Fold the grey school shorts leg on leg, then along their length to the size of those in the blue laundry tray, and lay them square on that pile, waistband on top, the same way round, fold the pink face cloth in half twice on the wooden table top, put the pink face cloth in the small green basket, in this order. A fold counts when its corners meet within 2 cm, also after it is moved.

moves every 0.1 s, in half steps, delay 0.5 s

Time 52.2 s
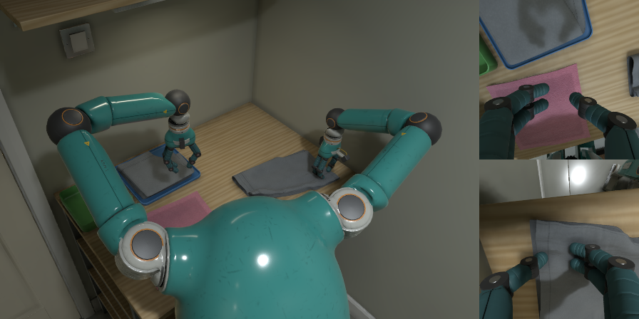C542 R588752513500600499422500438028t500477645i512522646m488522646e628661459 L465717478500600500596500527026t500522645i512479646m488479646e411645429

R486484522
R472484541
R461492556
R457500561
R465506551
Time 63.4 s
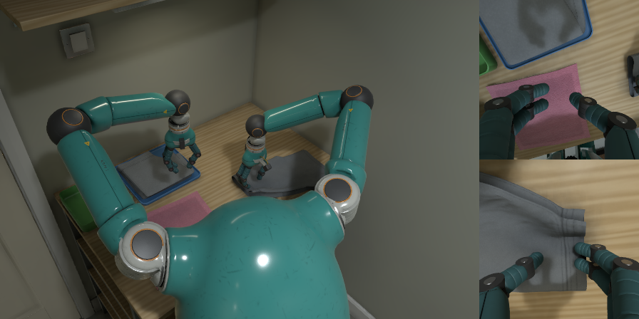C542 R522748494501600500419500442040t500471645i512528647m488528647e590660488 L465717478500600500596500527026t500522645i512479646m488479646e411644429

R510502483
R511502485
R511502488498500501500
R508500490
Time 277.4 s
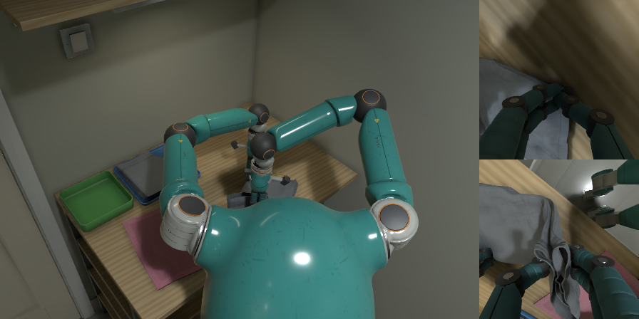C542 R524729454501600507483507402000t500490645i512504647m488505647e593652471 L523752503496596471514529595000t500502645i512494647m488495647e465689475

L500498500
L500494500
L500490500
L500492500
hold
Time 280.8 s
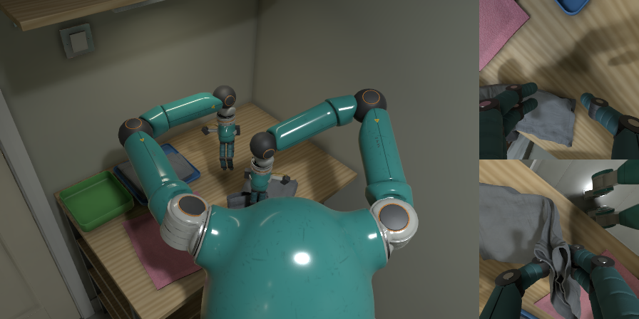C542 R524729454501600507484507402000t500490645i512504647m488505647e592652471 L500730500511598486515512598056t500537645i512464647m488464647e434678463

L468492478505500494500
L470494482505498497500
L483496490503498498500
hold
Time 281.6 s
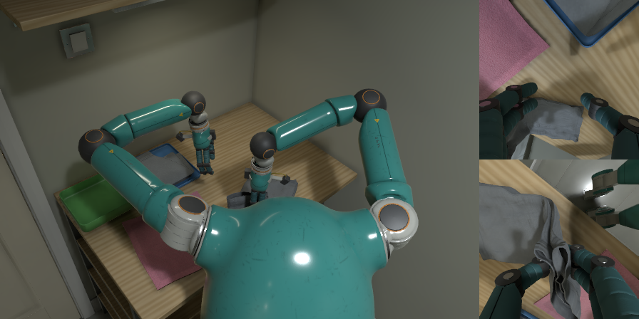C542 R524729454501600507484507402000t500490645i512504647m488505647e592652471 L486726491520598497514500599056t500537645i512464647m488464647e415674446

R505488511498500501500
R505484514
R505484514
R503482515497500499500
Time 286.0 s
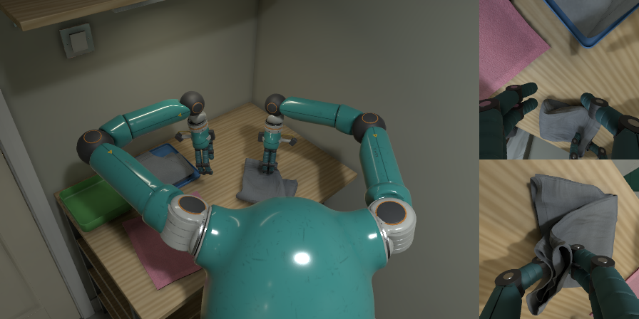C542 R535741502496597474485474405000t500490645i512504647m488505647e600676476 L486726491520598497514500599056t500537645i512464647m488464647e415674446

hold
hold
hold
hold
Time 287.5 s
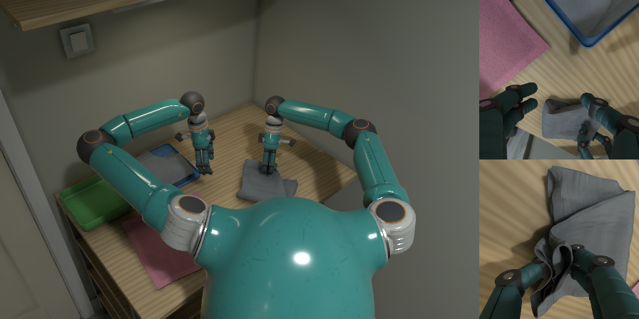C542 R535748507495596471485470406000t500490645i512504647m488505647e595682477 L486726491520598497514500599056t500537645i512464647m488464647e415674446

R500502500
hold
Ri500481489m500481489
R501502504502500499500t500512493i500493495m500493495
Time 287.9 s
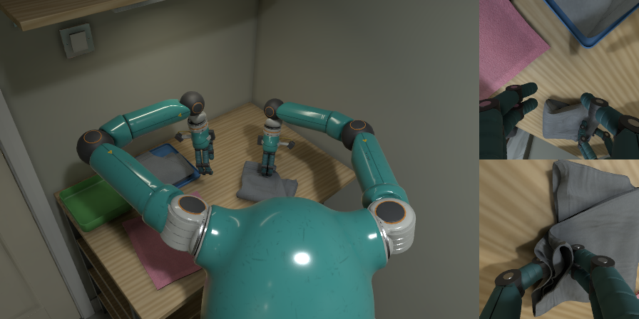C542 R535750508496596472485471405000t500490645i512505647m488505647e594682477 L486726491520598497514500599056t500537645i512464647m488464647e415674446

R501502509504500499500t500488500i500517500m500517500
R501500509506500501500t500473501i500530500m500529500
R502498506507500500500t500471501i500529500m500529500
R502496506506500498500t500476500i500525500m500524500
R502496506506500498500t500489499i500513499m500513499
R501498504506500498500i500506500
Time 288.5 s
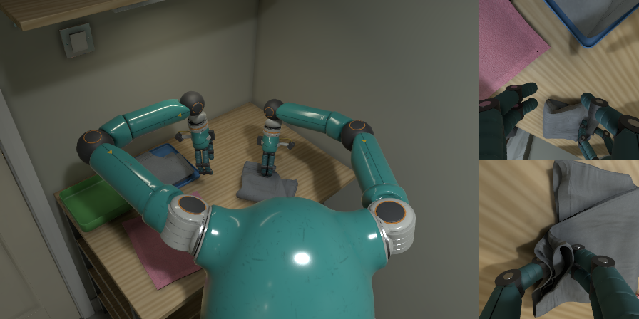C542 R535751509496596472485472405000t500491645i512506647m488506647e594682477 L486726491520598497514500599056t500537645i512464647m488464647e415674446

R501500504507500500500
R502500506507500500500
R502500506506500498500
R501500504506500498500
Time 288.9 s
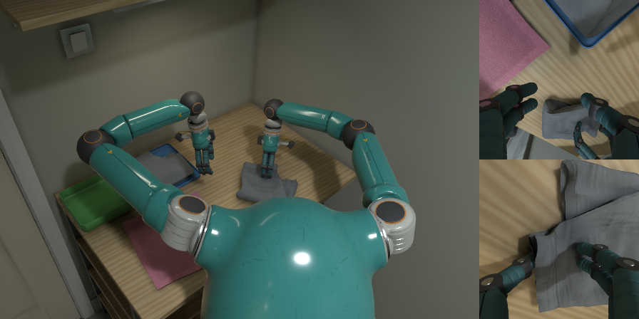C542 R535750511496597477484477404058t500461646i512537647m488536647e595681477 L486726491520598497514500599056t500537645i512464647m488464647e415674446

R499500506506500498500
R500500507507500500500
R501500504507500500500
R501498504506500498500
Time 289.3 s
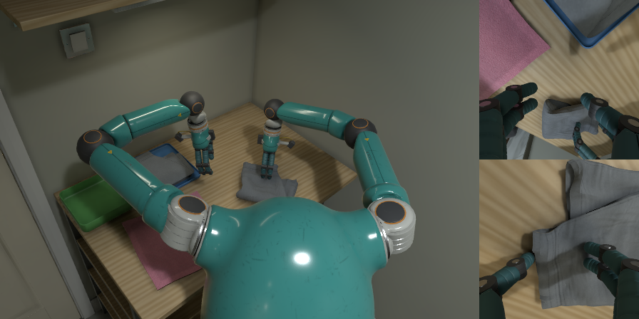C542 R536750512497598482484482403064t500459645i512540647m488540646e596680477 L486726491520598497514500599056t500537645i512464647m488464647e415674446

R502498506506500498500
R502498506507500500500
R502498506507500500500
R499500503
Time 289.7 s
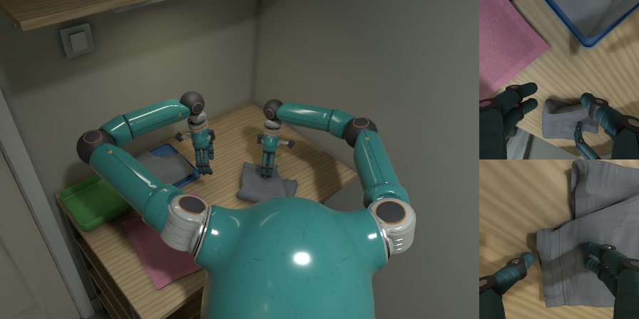C542 R536750513498599487484487402064t500459645i512540647m488540646e597679477 L486726491520598497514500599056t500537645i512464647m488464647e415674446

hold
R500498500
R501492502
R499486503
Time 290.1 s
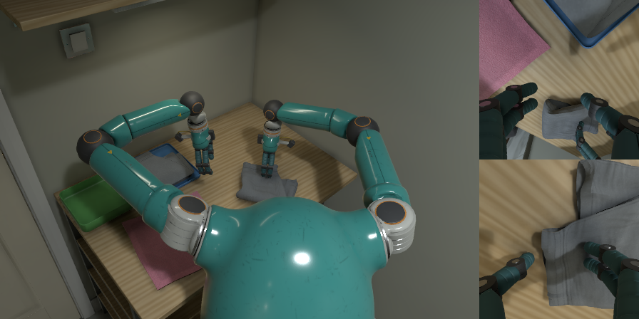C542 R536750514498600491484491402064t500459645i512540647m488540646e597678477 L486726491520598497514500599056t500537645i512464647m488464647e415674446

R499482503
R500476500
R500470500e499478498
R499464498e501476497
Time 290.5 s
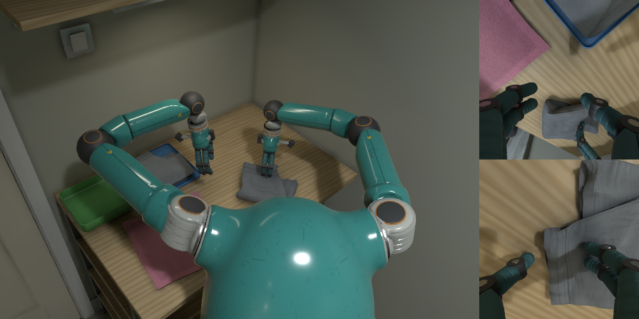C542 R536749515499600493484493402064t500459645i512540647m488540646e597678477 L486726491520598497514500599056t500537645i512464647m488464647e415674446

R501462497e499474498
R500462493e503478498
R500464493e503480498
R499480496
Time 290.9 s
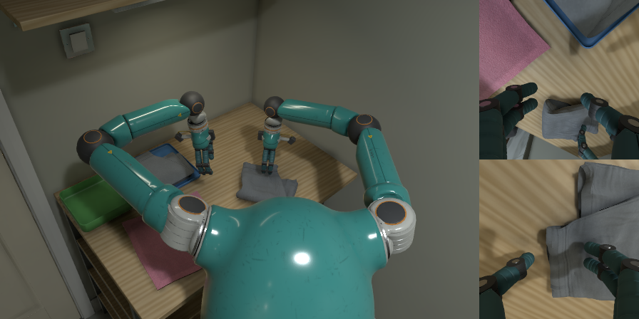C542 R536745515499600493484493402064t500459645i512540647m488540646e597675476 L486726491520598497514500599056t500537645i512464647m488464647e415674446

hold
hold
hold
R502498492t500504500i500496500m500496500 L508500497
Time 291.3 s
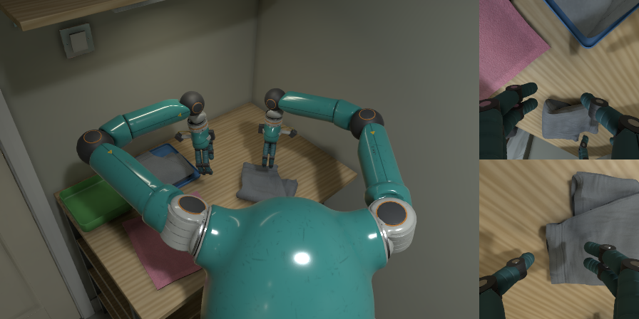C542 R536736514499600493484493402064t500459645i512540647m488540646e598670476 L486726491520598497514500599056t500537645i512464647m488464647e415674446

R502496482t500506500m500495500 L514502493
R501494477503500501500t500503500i500497500m500497500 L518504490503502501500
R503494476504500502500t500507499i500494499m500494499 L519504489
R502494472504500502500t500500501i500499500m500499500 L521504488501500502500
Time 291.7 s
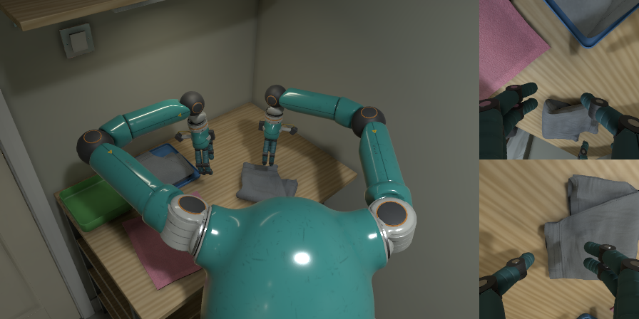C542 R536735514499600493484493402064t500459645i512540647m488540646e598669476 L486726491520598497514500599056t500537645i512464647m488464647e415674446

R504494471t500499500 L523504487501500502500
R504492468503500501500 L524504486503500501500
R505492465504500502500t500499500 L526506485503500501500
R505492462504500502500 L530506484e511496512
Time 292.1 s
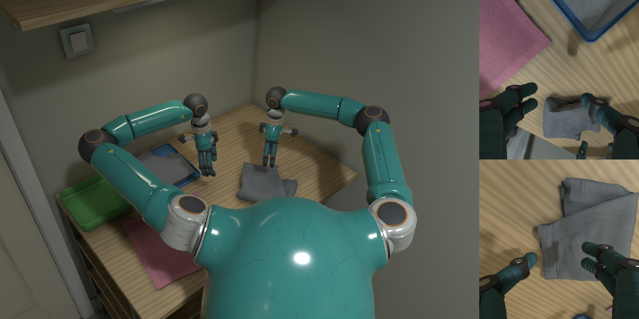C542 R536734510498600494484494401057t500463645i512537647m488537646e601668475 L489727490520598498515499599056t500537645i512464647m488464647e416674447

R508492463504500502500 L533506484501500502500
R511494460502500503500e528484491 L533506484504500502500
R515496458502500503500e529484489 L533506484
R516496457504500502500 L536506485503500501500
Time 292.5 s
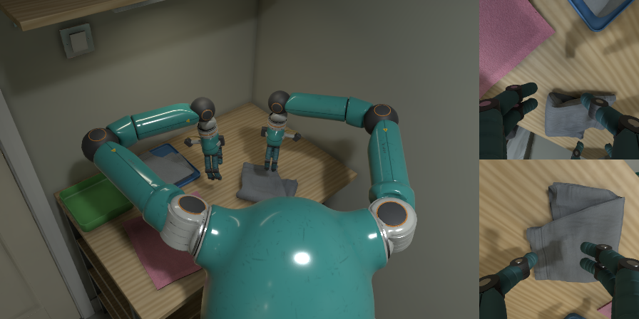C542 R537732502497600498484497401055t500463645i512536647m488535646e607665474 L494728486519598499515498599056t500537645i512464647m488464647e418675450

R516498457504500502500 L537508487
R515500458504500502500 L537510487503502501500
R513506459504500502500 L532512487504502502500
R510510462504500502500 L531516488
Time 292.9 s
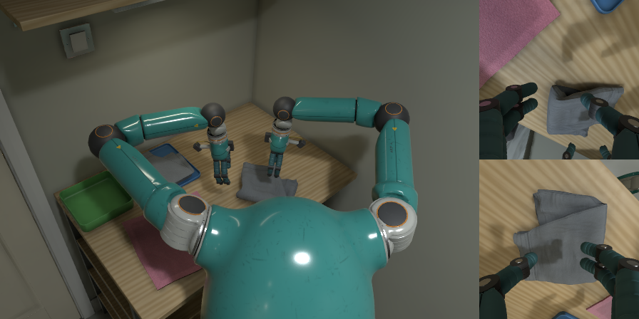C542 R540731493495600501484500401055t500463645i512536647m488535646e614662472 L502729483518598501515496599056t500537645i512464647m488464647e422675453

R507514464503500501500 L529518492501500502500
R504520468503500501500e506500498 L524522493503500501500
R501526470504500502500e504500499 L518526495504500502500
R497528475504500502500 L514530495
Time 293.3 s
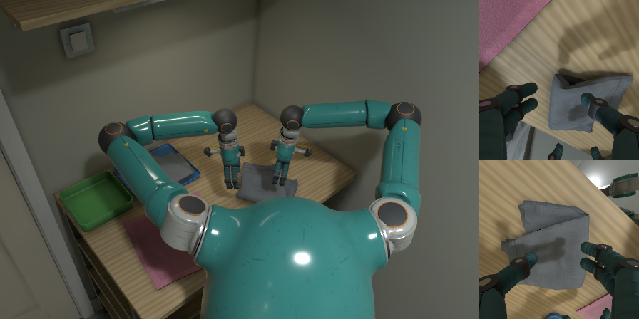C542 R543731484493600504484503401055t500463645i512536647m488535646e620661470 L510732480517599503516494599056t500537645i512464647m488464647e427676458

R496530481504500502500 L510530498503500501500
R497532485 L507530500
R498532490501500502500 L504528499503500501500
R498530494504500502500 L502526499
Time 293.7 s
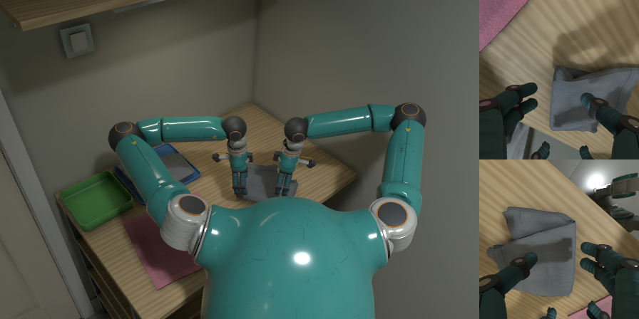C542 R544736477492599507484506401055t500463645i512536647m488535646e622661469 L515737478515599505516492598056t500537645i512464647m488464647e432679462

R499528496 L502522499501500502500
R500524500501500502500 L500520500501500502500
R501520502501500502500 L498518501
L500510500
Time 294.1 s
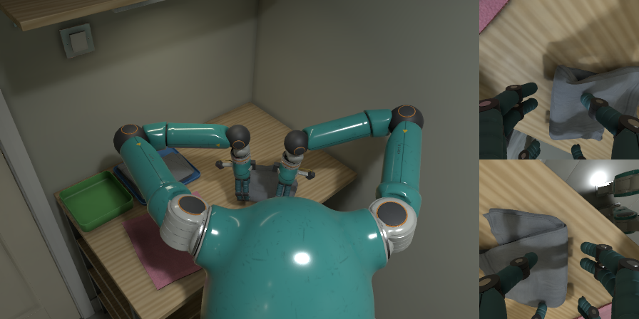C542 R543741473491599509484508402055t500463645i512536647m488535646e621663470 L517742478515599507516491598056t500537645i512464647m488464647e433682463

hold
R500500500 L500500500
hold
hold
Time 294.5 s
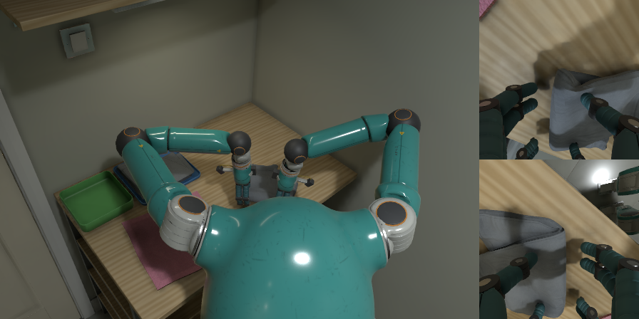C542 R543748473490599511483510402055t500463645i512536647m488535646e621668471 L517748478514599508516490598056t500537645i512464647m488464647e434686464

R500502500 L500502500e500494500
R500506500 L500506500
R500508500 L500508500
R500508500 L500508500
R500506500 L500506500
R500506500 L500508500
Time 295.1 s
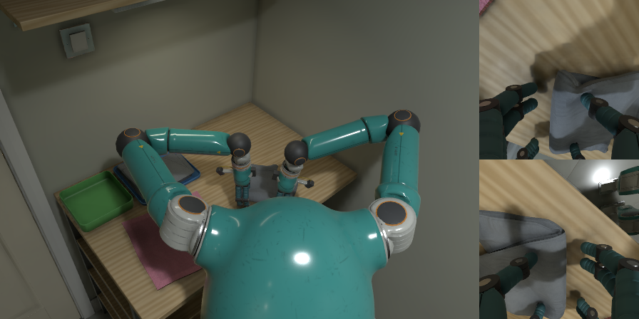C542 R543748473490599511484510402055t500463645i512536647m488535646e621668471 L517748478514599508516490598056t500537645i512464647m488464647e434685464

R500506500 L500508500
R500508500 L500506500
R500508500 L500506500
R500506500 L500508500
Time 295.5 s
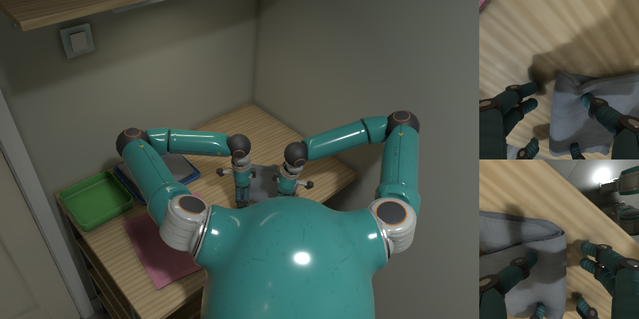C542 R543750473490599511484510402055t500463645i512536647m488535646e620669472 L517750478514599508516490598056t500537645i512464647m488464647e434686464

R500504500 Lt500500501
R500500500 L500500500
hold
hold
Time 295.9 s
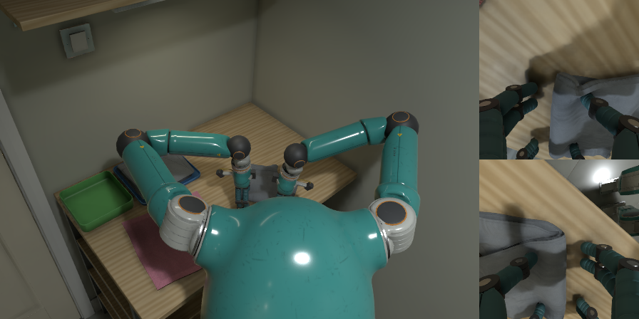C542 R543751473490599511484510402055t500463645i512536647m488535646e620670472 L517751478514599508516490598056t500537645i512464647m488464647e434687464

hold
Lt500501500
hold
Rt500504500i500496500m500496500 Lt500495500i500504500m500504500
R501500504t500512500i500488500m500488500 L501500504t500487500i500512500m500512500
R501500509t500512500i500488500 L501500509i500512500m500512500
R501500509i500492500m500493500 L501502509i500508500m500508500
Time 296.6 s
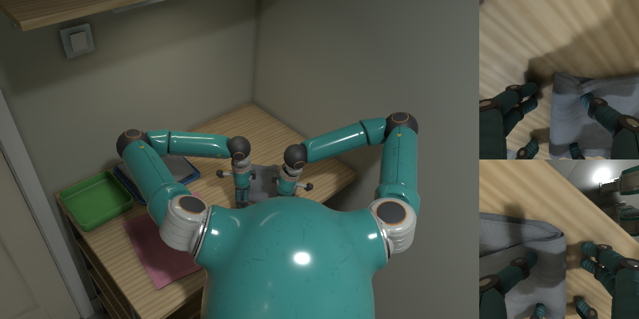C542 R543751473490599512484510402055t500463645i512536647m488535646e620670472 L517751478514599508516490598056t500537646i512464647m488464647e434687464

R500502507t500507498i500495499m500495499 L502502506t500494498i500504499m500504499
R502502506t500503500i500497500m500497500 L501502504t500496500i500503500m500503500
R502502506t500506498i500495498m500496499 L502502506t500494498i500504499m500504499
R502502506t500515495i500488496m500490497 L502502506t500489497i500508498m500508498
R502502506t500523491i500482494m500483495 L499502506t500483494i500513496m500513496
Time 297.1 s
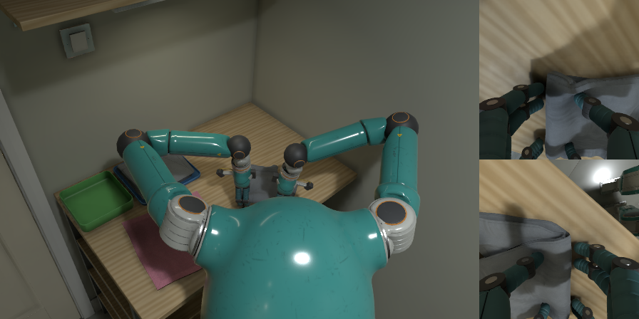C542 R544751474490599512484510402034t500474646i512525647m488525646e620670472 L517751480514599508516490598035t500526646i512475647m488475647e434687464

R501502504t500518493m500486496 L501502504t500487495i500510497m500510497
R499502503t500508498i500492499m500492499 L501500504t500493498i500506499m500506499
R499502503t500502501i500497501m500497500 L501502504t500500501i500502501m500501501
Rt500500501i500499501m500499500 Lt500502502i500500501m500499501
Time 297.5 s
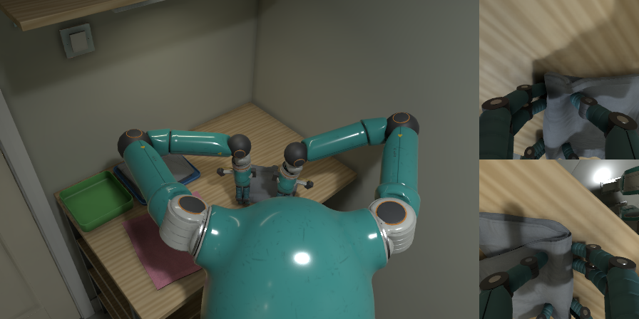C542 R544752476490599512484510402022t500480644i512520645m488520645e621670472 L517751481514599508516490598025t500521644i512479646m488479646e435687464

Rt500499502i500500501m500499501 Lt500502502i500500501m500499501
Rt500498502i500500501m500500501 Lt500502502i500500501m500499501
Rt500497502i500501501m500500501 Lt500503502i500499501m500499501
hold
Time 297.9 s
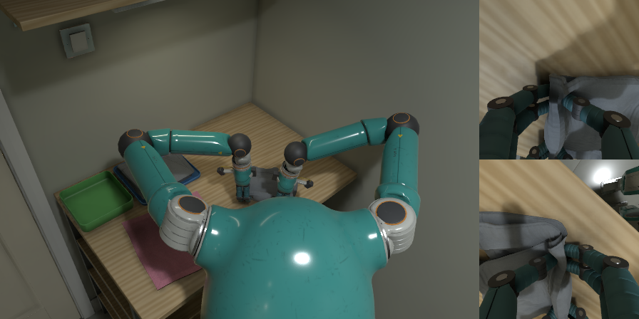C542 R544752476490599511484510402006t500490641i512512644m488513644e621671472 L517751482514599508516490598008t500511642i512485644m488486644e435687464

hold
R501500502t500498501m500500501 L500500500
R501498502t500497501 L500496500
R499496503i500501501 L499496503
R498496501t500498501 L499496503t500502501
R500498500
hold
R500500500i500499500
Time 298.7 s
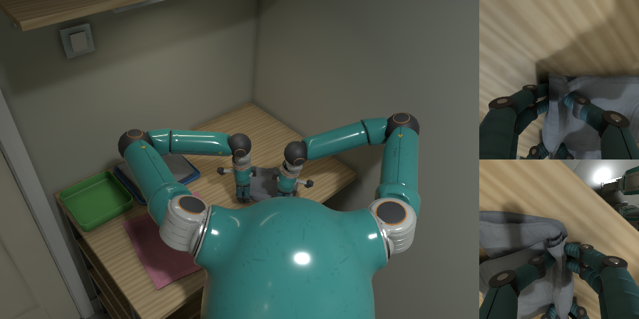C542 R544751477490599511484510402011t500486644i512514646m488515647e621670471 L517751482514599508516490598014t500514644i512484646m488484646e435687464

hold
Lm500499500
Rt500494501i500505500m500505500 L500500500t500506501i500495501m500495501
R500498500t500485501i500514500m500514500 L500498500t500515501i500487501m500487501
Rt500480501i500520500m500519500 Lt500520500i500482500m500482500
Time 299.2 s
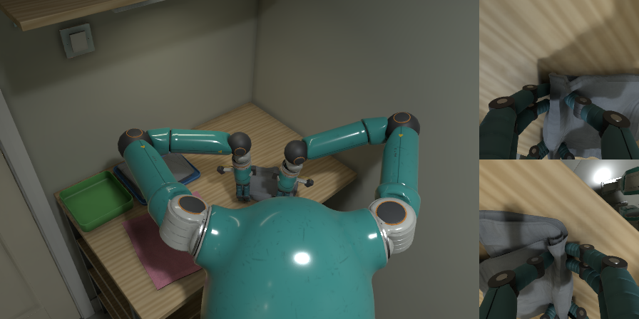C542 R544751477490599511484510402013t500485645i512515647m488515647e621670471 L517750482514599508516490598015t500516645i512484646m488484646e435687464

R499498503t500482500i500517500m500516500 L501498502t500518500i500485500m500485500
R501498504t500486499m500510499 L501498504t500513499i500491499
R501498504t500491499 L501498504t500505500
R501500504t500494499 L501500504t500501500
R501500504t500501500 L501500504t500498500i500499500
R502500506t500504500 L501500504
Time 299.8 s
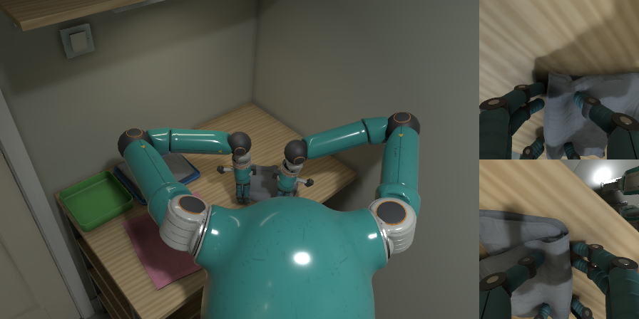C542 R544750477490599511484510402047t500467646i512532647m488532647e621670471 L517750482514599508516490598049t500534646i512468647m488468647e435687464

R502500506 L501500504
R501500504 L502500506
R501500504 L502500506
R500500507 L501500504
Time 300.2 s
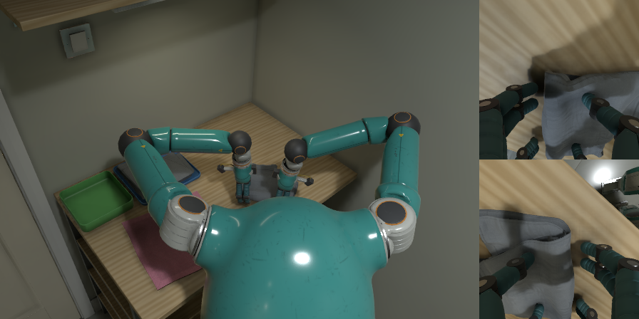C542 R544750478490599511484510402060t500459645i512536647m488536646e621670471 L517750483514599508516490598057t500538646i512465646m488464647e435686465

R500500507 L501500504
R501500504 L502500506
R501500504 L501500504
L499500503
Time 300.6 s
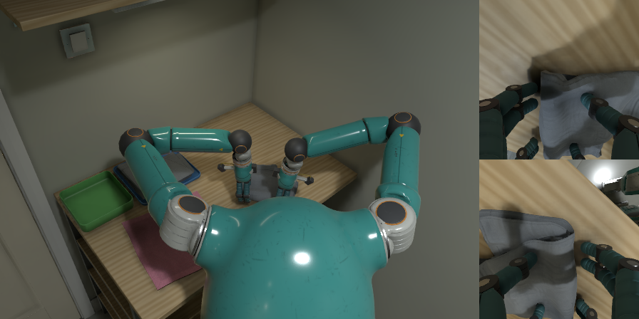C542 R544750479490599511484510402056t500463645i512536647m488536646e622670471 L518750484514599508516490598056t500537645i512464647m488464647e436687465

R501500502 L499500503
hold
hold
hold
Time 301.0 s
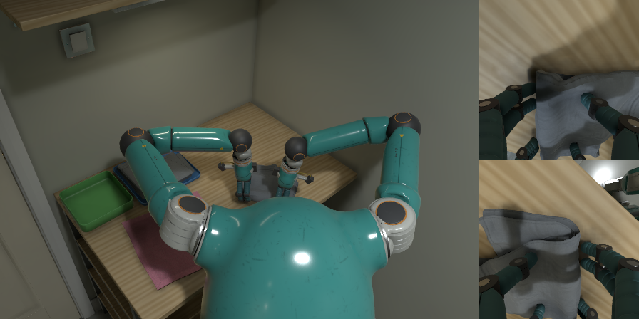C542 R544750480490599511484510402056t500463645i512536647m488536646e622670471 L518750485514599508516490598056t500537645i512464647m488464647e436687465

R499494498 L501494497
R498484497 L501484497
R501474497 L499476498
R501470497 L499470498
R499470498 L499468498
